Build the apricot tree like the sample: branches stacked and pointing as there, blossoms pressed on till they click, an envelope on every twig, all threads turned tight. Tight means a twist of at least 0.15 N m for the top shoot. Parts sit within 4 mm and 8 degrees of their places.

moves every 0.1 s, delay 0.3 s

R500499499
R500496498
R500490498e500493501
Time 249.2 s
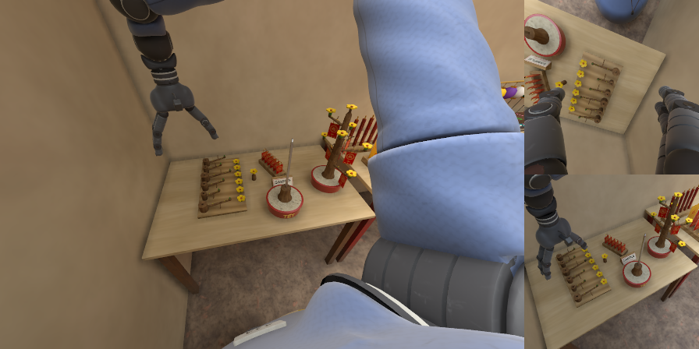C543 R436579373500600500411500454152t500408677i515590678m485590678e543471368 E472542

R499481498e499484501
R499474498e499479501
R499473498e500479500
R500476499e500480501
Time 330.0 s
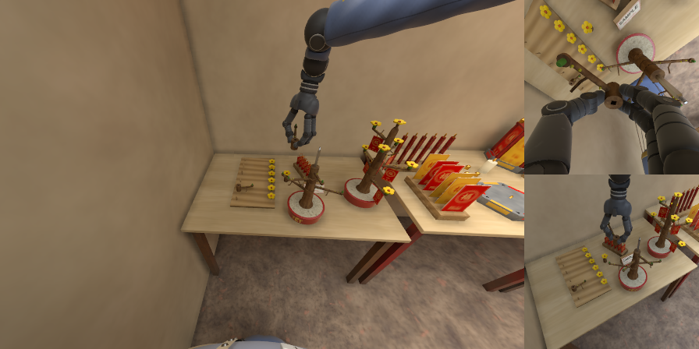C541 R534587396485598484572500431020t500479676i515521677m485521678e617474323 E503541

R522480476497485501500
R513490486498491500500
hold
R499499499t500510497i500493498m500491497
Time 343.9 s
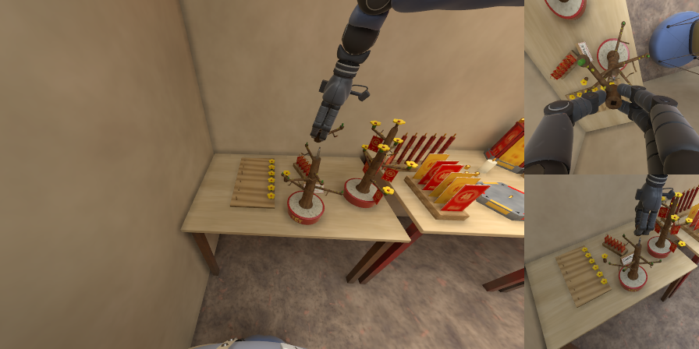C541 R548574384488599507456501410016t500480676i515518678m485519678e643483309 E503541

R507509495t500510496m500491497e509500490
R503509497500501501500t500509496m500492497
R500509499
R499509499
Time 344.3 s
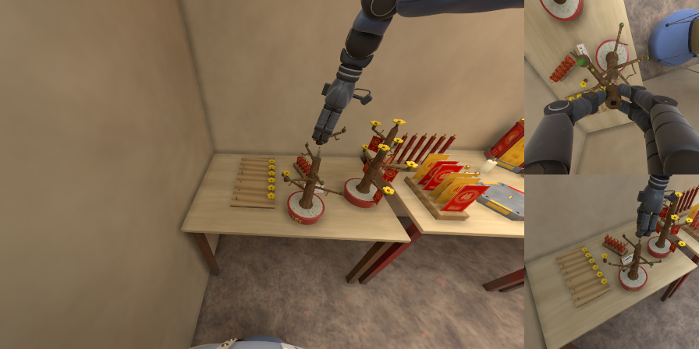C541 R551577383486599506454499411016t500481676i515518678m485519678e645482306 E503541

hold
hold
hold
hold
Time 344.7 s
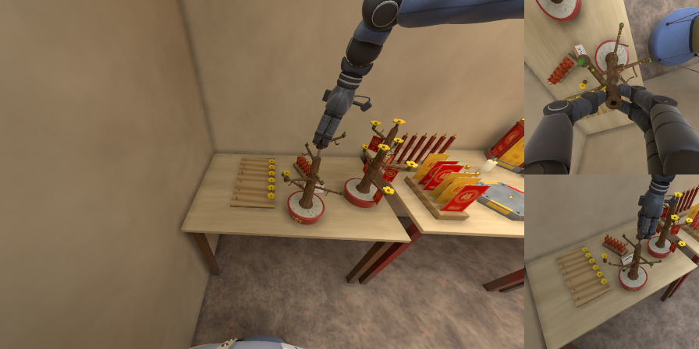C541 R551581383486599506453499412016t500480676i515518678m485519678e646484306 E503541

hold
R498500500
hold
R498499500
hold
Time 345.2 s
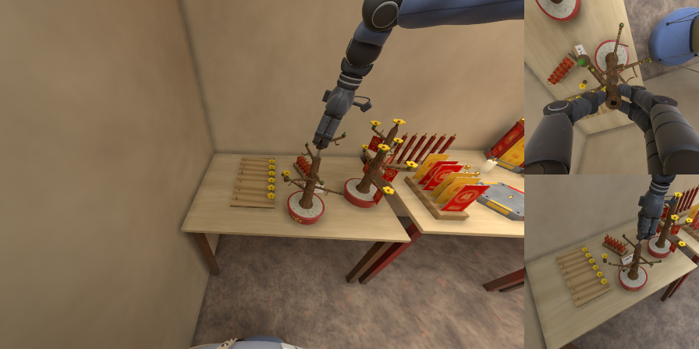C541 R551580383485599507453499412016t500480676i515518678m485519678e646484306 E503541

hold
hold
R499501499
R499503499
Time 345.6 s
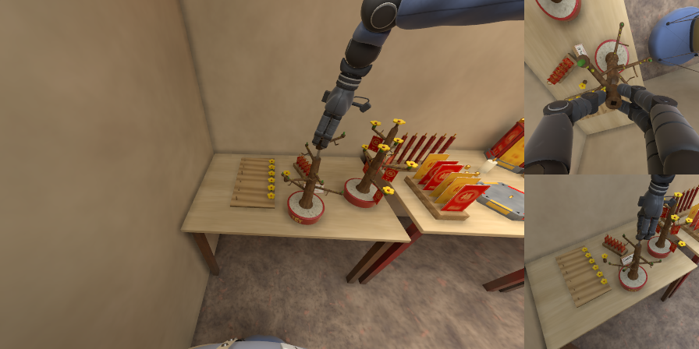C541 R551581383486599506453499412016t500480676i515518678m485519678e646484307 E503541

R499504499
R499504499
R499505499
R499505499
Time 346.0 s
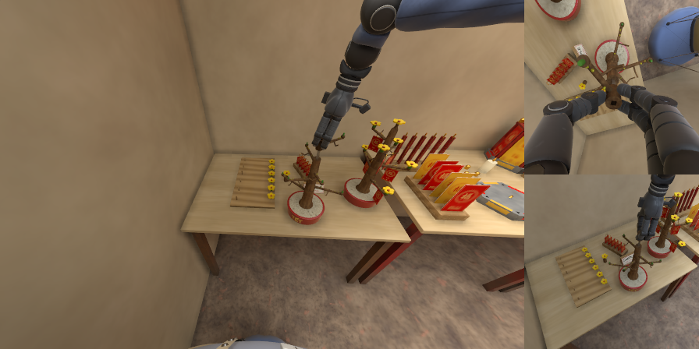C541 R551582383486599506453499412016t500480676i515518678m485519678e646485307 E503541

R498505499
R498504499
hold
Rt500511496i500492497m500491497
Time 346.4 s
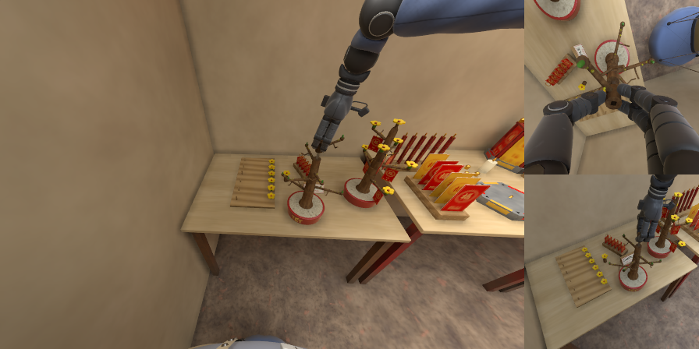C541 R551585383486599506453499412016t500480676i515518678m485519678e646486308 E503541

Rt500512496i500490497m500490497
Rt500513495i500489496m500489496
R499503499
R498511499e502506503
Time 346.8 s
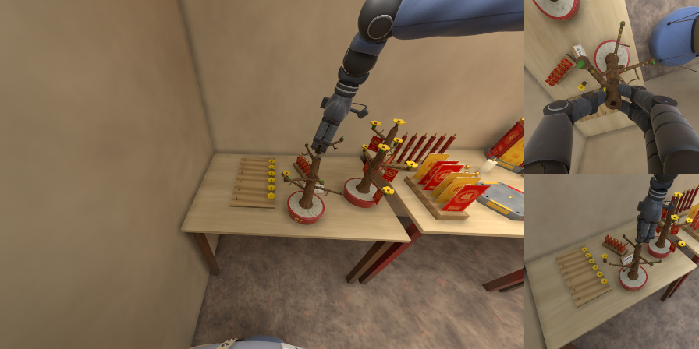C541 R551585383486599506453499412015t500481676i515518678m485519678e646486308 E503541

R498517500i500490496e503508504
R498515500
R498511499
hold
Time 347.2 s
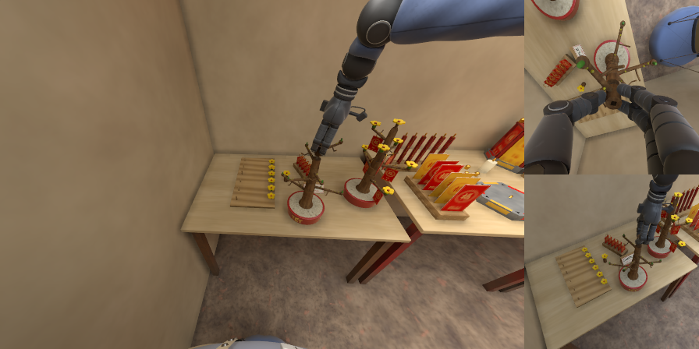C541 R551590383486599506453499412015t500481676i515518677m485519678e646488309 E503541

hold
hold
R499499500
R500499499
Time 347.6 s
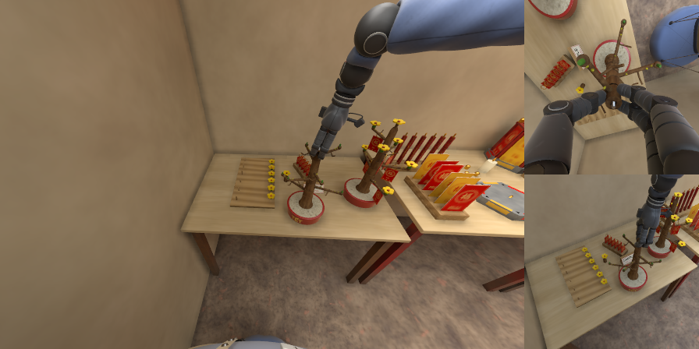C541 R551593383486599506453499412015t500481676i515518677m485518677e647489310 E503541

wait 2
Rt500508497i500494498m500493498
R499498499t500503499i500498499m500498499
Rt500499500i500501500m500501500
Rt500498500i500502500m500502500
Rt500497500i500503500m500503500
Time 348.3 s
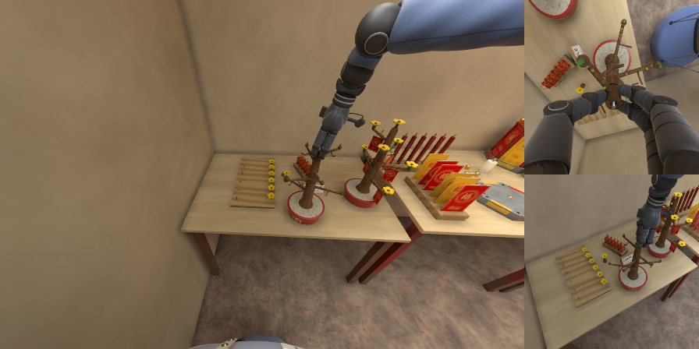C541 R551592383485599507453499412015t500480676i515518677m485519678e647489309 E503541

Rt500496500i500504500m500504500
Rt500493500i500508500m500507500
hold
hold
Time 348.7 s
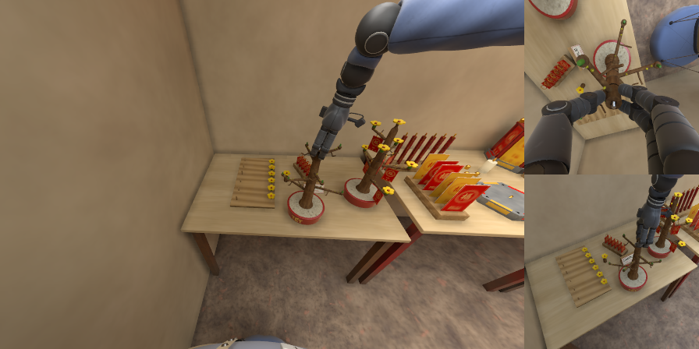C541 R551592383485599506453499412021t500477676i515521678m485522678e647489309 E503541

R503488497t500494500i500507500m500506500
R509477494t500487500i500513500m500513500
R513473491500501500500
R513476490e508493483
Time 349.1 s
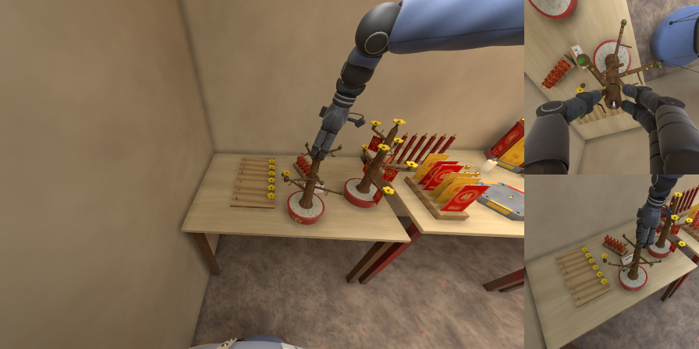C541 R551592383486599506453499412034t500471676i515528678m485528678e648489308 E503541

R501481493499502499500
R485484498498503498500
R464489505497504497500
R449494510497504496500e456484534
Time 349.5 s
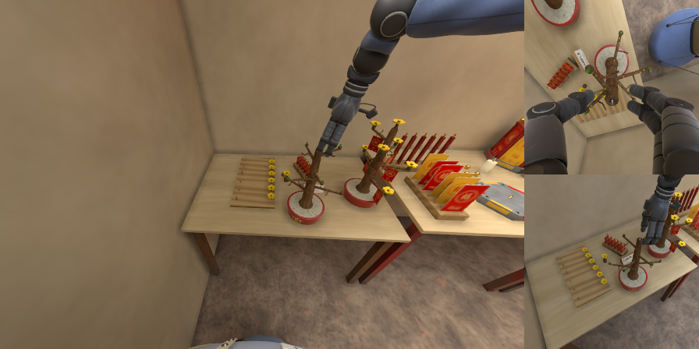C541 R556583380485599507453499412058t500459676i515539678m485540678e650486303 E503541

R445504515497505496500e450489539
R449515519497506497500e451498541
R456528523498506497500e455509542
R461536527498505497500e456515542
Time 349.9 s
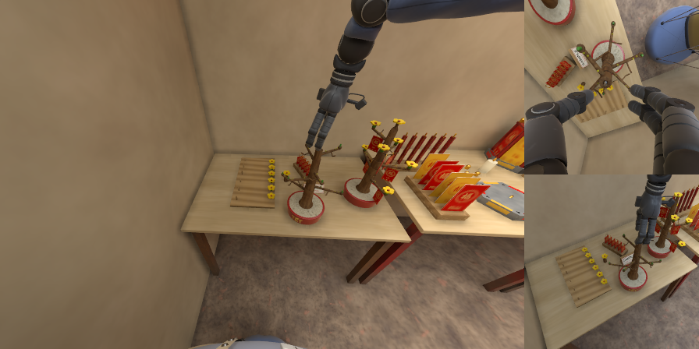C541 R544579382489599504448498415059t500458676i515540678m485540678e638480311 E503541

R463542528498505497500e456521541
R464543528498506497500e455524540
R467544525498506497500e458526536
R470547521499505497500e461529533
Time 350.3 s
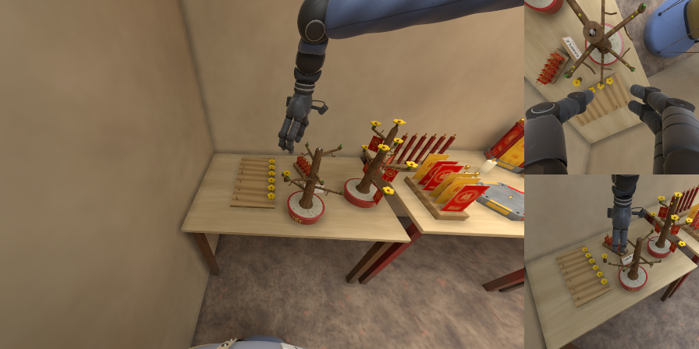C541 R524591393495600499440497420060t500458676i515540678m485540678e612483333 E503541

R479552514499505497500e469532529
R487556508499506497500e477535526
R496559501499506497500e485537522
R499561496499505497500e489539520
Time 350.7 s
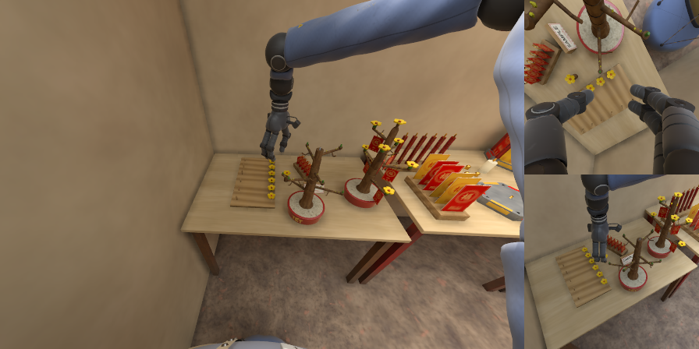C541 R511611403500600496434497425060t500458676i515540678m485540678e594494346 E503541

R502562494499505497500e490541519
R501561495499505496500e489540517
R501561494499506496500e485543517
R501557495499505497500e488540514
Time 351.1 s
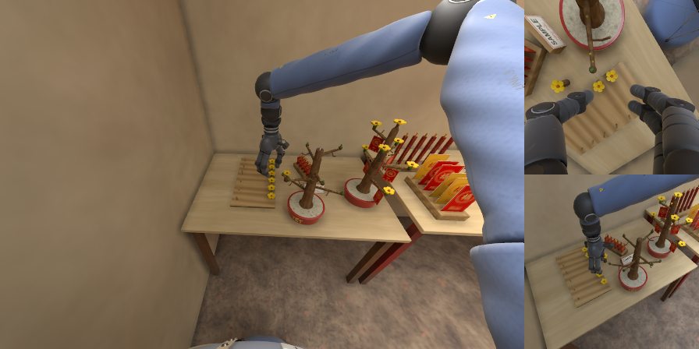C541 R509634404504600493428498430060t500458676i515540678m485540678e589506353 E503541

R500535496499503498500
R500511498
hold
hold
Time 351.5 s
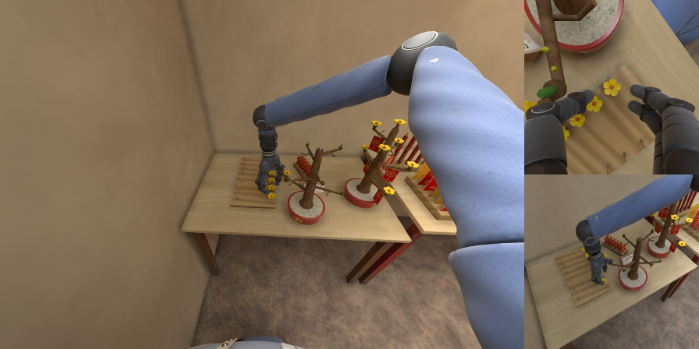C541 R510662401509599489423500437060t500458676i515540678m485540678e583524360 E503541

hold
hold
hold
R500499500
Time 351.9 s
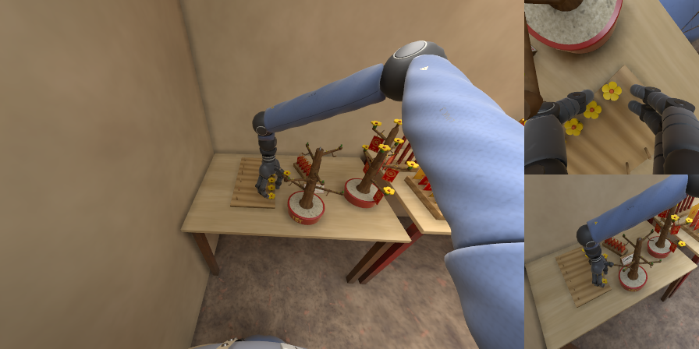C541 R510663401509599489422500437060t500458676i515540678m485540678e583524361 E503541

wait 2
R499499499
hold
R499503499t500508500i500492500m500492500
R500511498t500512500i500488500m500488500
R501518498t500512500i500489500m500488500
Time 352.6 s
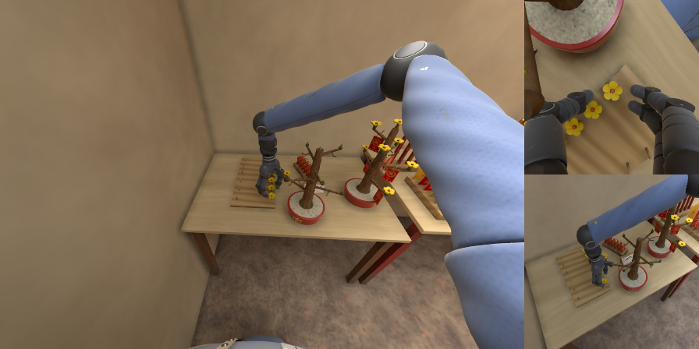C541 R510663402509599489422500437060t500458676i515540678m485540678e583524361 E503541

R500520498t500512500i500489500m500488500
R500515498t500501500i500499500m500499500
R499506499t500504499i500497499m500497499
Rt500507498i500495499m500495499
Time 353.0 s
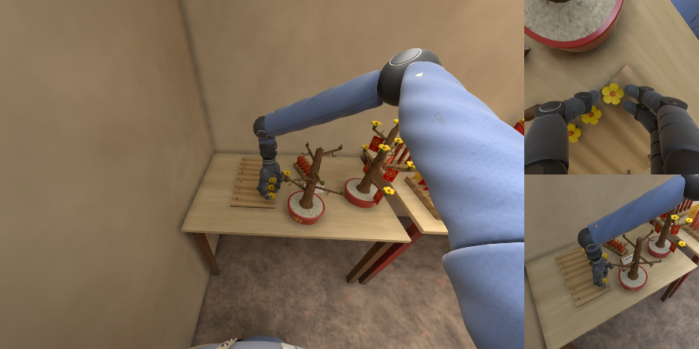C541 R510670401509599489422500437033t500472676i515528678m485527678e583529362 E503541

Rt500510497i500493498m500493498
hold
Ri500493498m500493498
hold
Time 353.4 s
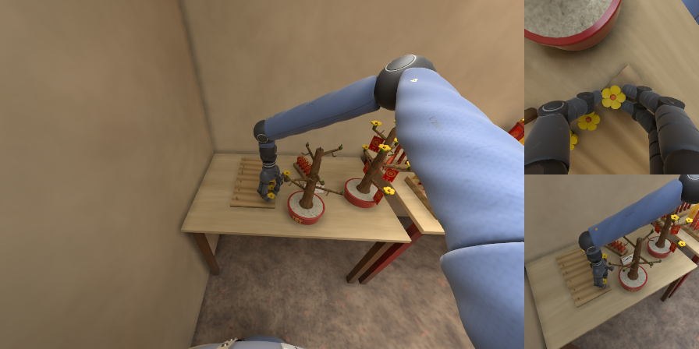C541 R510672401509599489422500437029t500474676i515526677m485525678e583531362 E503541

Ri500493499
hold
hold
R500484499501499500500
R500470500501497501500e503480495
